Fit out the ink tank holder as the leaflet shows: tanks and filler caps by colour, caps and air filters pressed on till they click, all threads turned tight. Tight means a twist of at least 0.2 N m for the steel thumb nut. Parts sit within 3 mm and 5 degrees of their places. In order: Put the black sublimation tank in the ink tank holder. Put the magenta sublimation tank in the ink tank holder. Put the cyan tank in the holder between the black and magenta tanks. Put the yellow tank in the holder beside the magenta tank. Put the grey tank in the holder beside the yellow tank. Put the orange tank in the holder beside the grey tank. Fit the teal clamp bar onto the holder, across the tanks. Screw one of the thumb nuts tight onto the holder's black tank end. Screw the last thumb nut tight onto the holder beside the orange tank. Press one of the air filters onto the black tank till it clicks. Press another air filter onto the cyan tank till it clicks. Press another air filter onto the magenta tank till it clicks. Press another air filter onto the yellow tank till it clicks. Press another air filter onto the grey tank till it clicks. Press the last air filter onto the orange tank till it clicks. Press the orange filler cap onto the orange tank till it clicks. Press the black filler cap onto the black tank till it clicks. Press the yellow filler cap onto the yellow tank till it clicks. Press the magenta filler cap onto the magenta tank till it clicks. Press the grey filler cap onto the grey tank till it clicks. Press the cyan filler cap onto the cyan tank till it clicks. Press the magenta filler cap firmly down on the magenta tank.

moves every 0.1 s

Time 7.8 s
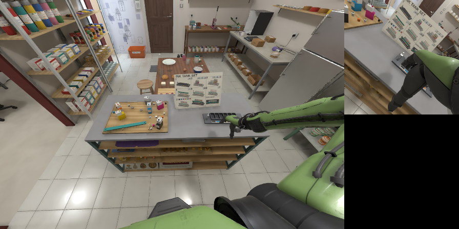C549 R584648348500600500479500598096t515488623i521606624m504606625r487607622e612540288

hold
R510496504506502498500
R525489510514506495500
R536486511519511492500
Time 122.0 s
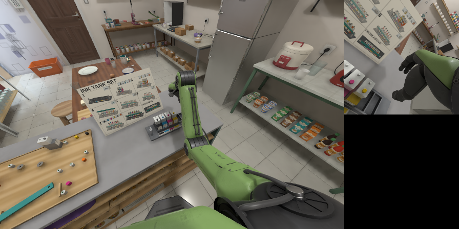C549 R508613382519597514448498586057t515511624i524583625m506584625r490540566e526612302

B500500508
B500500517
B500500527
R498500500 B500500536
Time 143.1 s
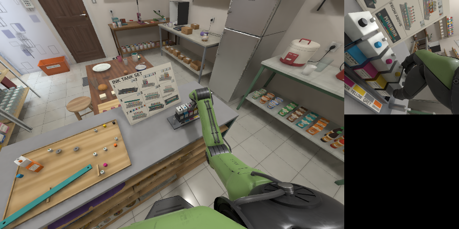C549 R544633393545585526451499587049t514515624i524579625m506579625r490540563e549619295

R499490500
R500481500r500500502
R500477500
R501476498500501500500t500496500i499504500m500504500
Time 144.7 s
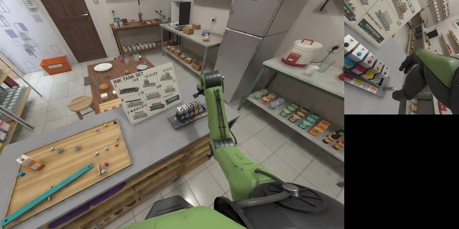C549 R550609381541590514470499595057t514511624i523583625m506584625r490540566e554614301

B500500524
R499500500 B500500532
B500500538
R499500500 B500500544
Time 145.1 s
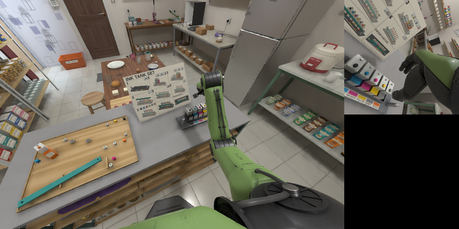C549 R549609381541590514470499595057t514511624i523583625m506584625r490540566e555614300

B500500550
R499500500500499500500 B500500556
B500500561
B500500566
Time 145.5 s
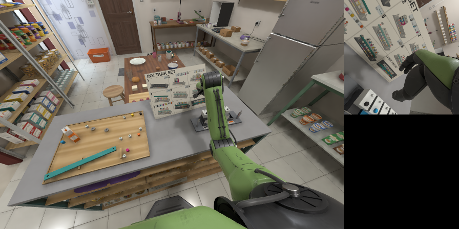C549 R549609381541590514469499595057t514511624i523583625m506584625r490540566e555614300

R499499500 B500500571
B500500575
B500500578
R499500500 B500500580
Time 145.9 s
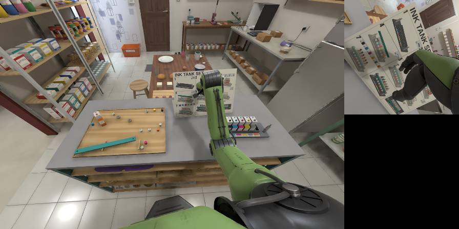C549 R549609381541590514469499595057t514511624i523583625m506584625r490540566e556613300

B500500583
B500500585
B500500587
B500500587
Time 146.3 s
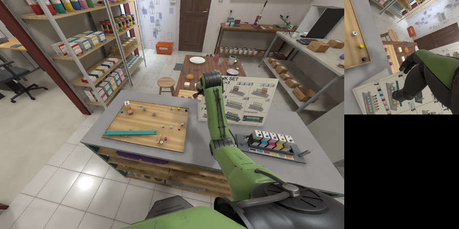C549 R549609381541590514469499595057t514511624i523583625m506584625r490540566e556613300

B500500588
B500500587
B500500585
B500500584
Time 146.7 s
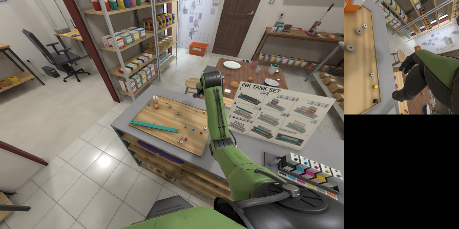C549 R549609381541590514469499595057t514511624i523583625m506584625r490540566e556613300

B500500582
B500500578
B500500575
B500500571
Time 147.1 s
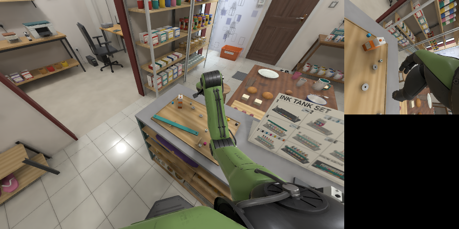C549 R549609381541590514469499595057t514511624i523583625m506584625r490540566e553613301

B500500567
R500500500 B500500561
R500500500500500500500 B500500556
B500500551
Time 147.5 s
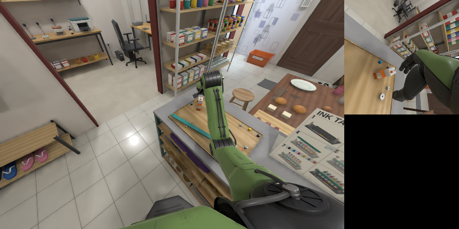C549 R549609381541590514469499595057t514511624i523583625m506584625r490540566e553613301

B500500544
R500500499 B500500537
R501500499 B500500531
B500500525
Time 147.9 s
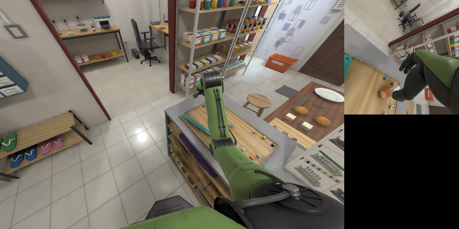C549 R549609381541590514469499595057t514511624i523583625m506584625r490540566e554614301

B500500518
R501500500 B500500510
hold
hold
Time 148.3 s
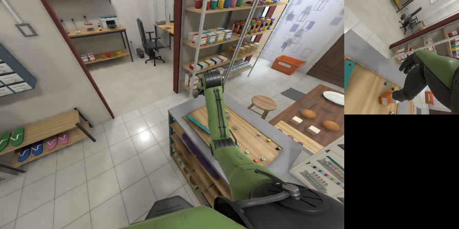C549 R550609381542590514470499595057t514511624i523583625m506584625r490540566e554614301

R514505507499508503500 B500500500
R528511515498518507500
R540516520498525510500
R545519522499528512500
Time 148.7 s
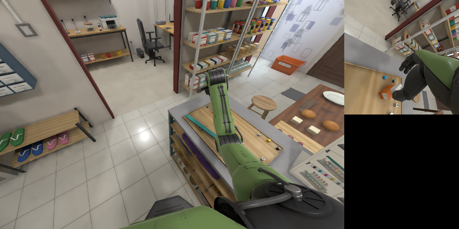C549 R562615387534594501496500600057t514511624i523583625m506584625r490540566e559610303

R546520521501530512500
R543519518503528512500
R534518513504524510500
R523517508503519508500
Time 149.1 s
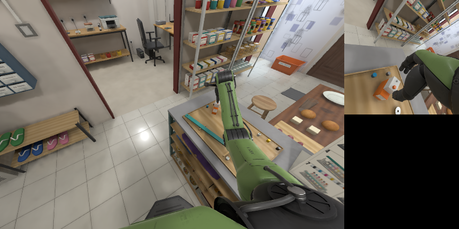C549 R577623393516598494534500594057t514511624i523583625m506584625r490540566e566604306

R512510504502511505500
hold
hold
hold
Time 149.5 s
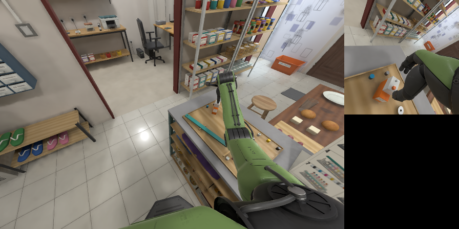C549 R579624394513599494540500592057t514511624i523583625m506584625r490540566e567603306

R501511498
R502521497
R501525497
R500521499500499500500
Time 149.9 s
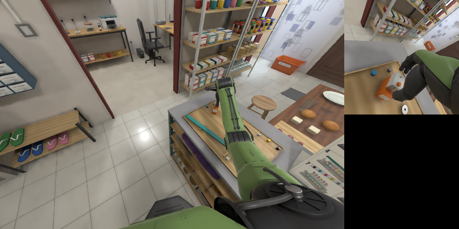C549 R579632393513599494540500592057t514511624i523583625m506584625r490540566e567606304

R499513500
R499505500
hold
Rt501505500i500496500m500496500
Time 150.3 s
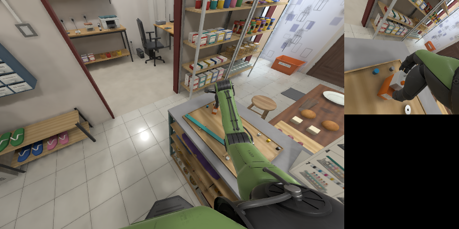C549 R579635393514599494539500592057t514511624i523583625m506584625r490540566e567607303

Rt501513500i500488500m500488500
hold
Rt500501500i501500500m500499500
Rt501511498i500497499m500497499r500500499
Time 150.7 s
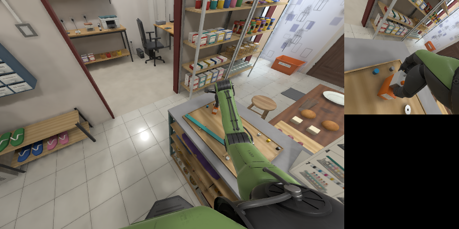C549 R579635393514599494539500592041t515519625i524575625m506575625r490540566e567607303

Rt502527492i499488497m500489496r500500497
Rt504541484i498479495m500481493
Rt504537485r500500497
R500497500t504538484i498477494m499479493r500500497
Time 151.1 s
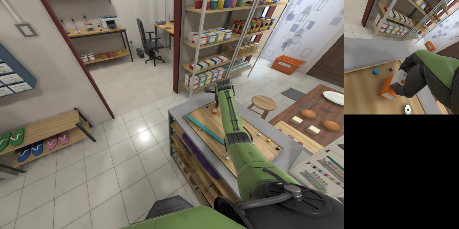C549 R579635393514599494539500592035t515524624i524574625m507574624r490540563e567607303

R500485500t504537485i498478494r500500497
R500473500t503534487i498480495m499481494r500500497
R500478500t503530489i498483496m499485495r500500497
R500491499500500500500t503526492i498486497m500487496
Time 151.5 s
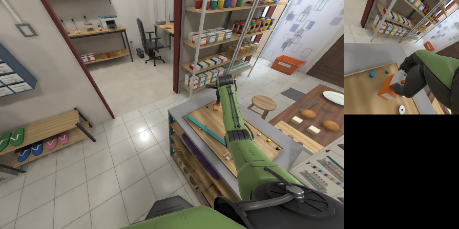C549 R579627393514599494539500592035t515523624i524573625m506573625r490540559e568605305

Rt502522494i498488498m500489497r500501498
Rt502520495
Rt501519495i499489498m499490497r500501499
Rt501518496i499490498m499491498r500501499
R492492500499497500500i499491498
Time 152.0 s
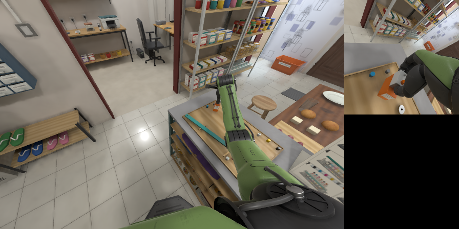C549 R579627393514599494540500592036t515522624i524573625m506573625r490542557e568605304

R478480500499492499500t502521494i499489497m500490497r499501499
R464470499499488499500t502522494
R455467498499486500500i499489498r500501499
R451466498499486501500t502525493i498488498m499489497
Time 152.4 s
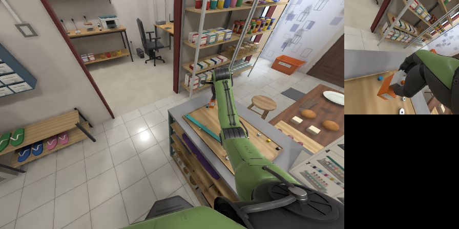C549 R567617393516599495525501597036t515522624i524573625m506573625r489543556e561604308

R451468498500485501500m499488496
R451469497501485501500
R451469496502485501500m500489496
R454471495502486501500
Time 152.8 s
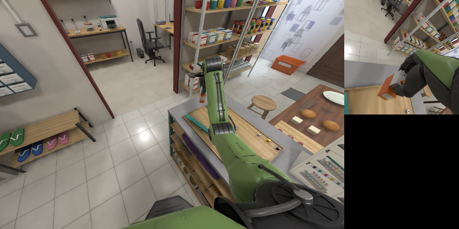C549 R549605392515599499506500600035t515522624i523573625m506573625r490543555e550601312

R461476496502488501500
R473484497502492501500
R487492499t502524493m500490497
hold
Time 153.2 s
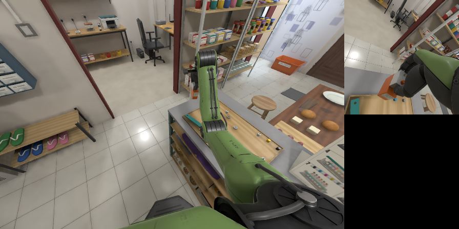C549 R535597391514599504491497600035t515522624i523573625m506573625r490543555e543600314

hold
R500500500500500500500
B497500500
B488500500
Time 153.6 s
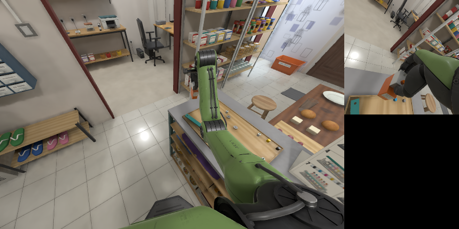C549 R535597391514599504491497600035t515522624i523573625m506573625r490543555e543599314

R500499498 B475500500
Rt501523494 B462500500
B452500500
B443500500
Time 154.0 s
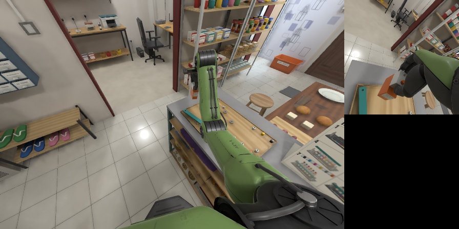C549 R535597391514599504491497600035t515522624i523573625m506573625r490543555e543599313

B438500501
B435500501
Rt502522494i500489497 B436500501
B439500500
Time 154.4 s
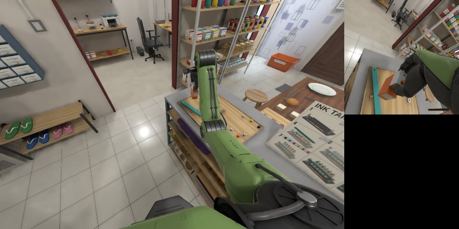C549 R535597391514599504491497600035t515522624i523573625m506573625r490543555e543600314

Rt502521494m500491497 B446500500
Rt502522494 B454500500
B466500500
Rt502524493i498488498m499489497 B478500500
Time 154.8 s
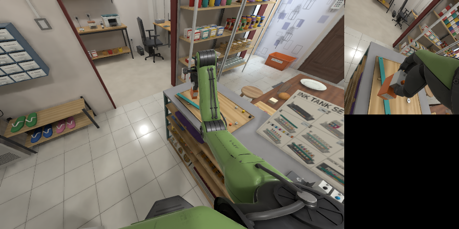C548 R535597391514599505491497600035t515522624i524572625m507573625r490543555e543600313

Rt502525493
B499500496
Rt502524493 B501500489
B500500481
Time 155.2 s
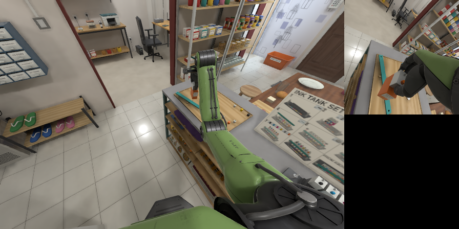C549 R535597391514599504491497600035t515522624i524573625m506573625r490543555e544600313

Rt502523494i499488497 B500500473
R502498498 B500500465
B500500459
B500500453
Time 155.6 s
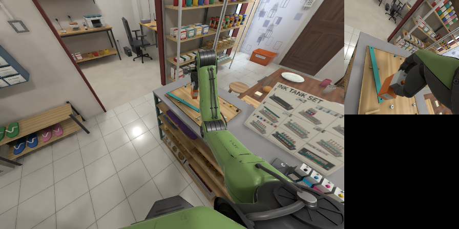C549 R535597391514599504491497600035t515522624i524573625m506573625r490543555e543600314

Rt502522494i499489498m500490497 B500500446
B500500440
B500500435
R501499499 B500500430
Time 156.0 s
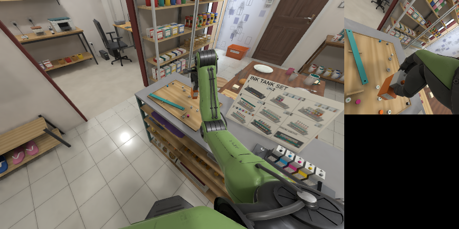C549 R535597391514599504491497600035t515522624i524573625m506573625r490543555e545600313

B500500425
B500500422
B500500419
B500500417
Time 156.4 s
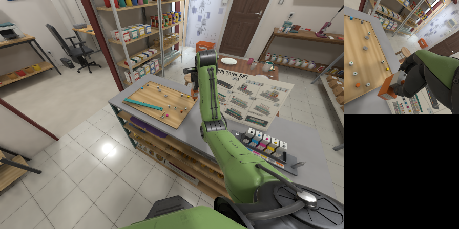C549 R535597391514599504491497600035t515522624i524573625m506573625r490543555e546600312

B500500415
B500500414
B500500414
B500500414
